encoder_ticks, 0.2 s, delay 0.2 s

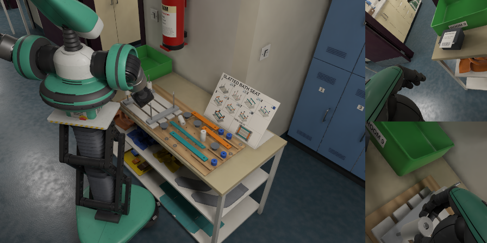R joints 28 5 -49 83 -10 -85 65, 491 -7 159, -3 -2 -100, 95 -31 -2, 24, tips 15 27 124, 23 66 125, 6 65 126, -10 42 56, -22 41 51. L joints 23 123 -50 138 56 -24 58, 328 378 331, 0 0 -100, -100 -1 0, 96, tips 15 12 123, 21 -106 124, 4 -106 125, -13 -107 122, -28 -104 102. Torso joints 420. Base. Camera -1022 -634 1220, 75 13 -65, 18 -98 2
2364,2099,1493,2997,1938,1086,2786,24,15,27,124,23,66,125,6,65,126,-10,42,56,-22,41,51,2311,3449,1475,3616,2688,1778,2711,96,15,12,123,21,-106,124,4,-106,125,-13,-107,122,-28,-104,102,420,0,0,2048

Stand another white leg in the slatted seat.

2353,2093,1467,2902,1921,1179,2833,9,16,37,122,23,61,124,6,60,124,-11,42,56,-22,41,51,2312,3452,1476,3617,2691,1779,2709,96,15,12,123,21,-106,124,4,-106,125,-13,-107,122,-28,-104,102,419,0,0,2048
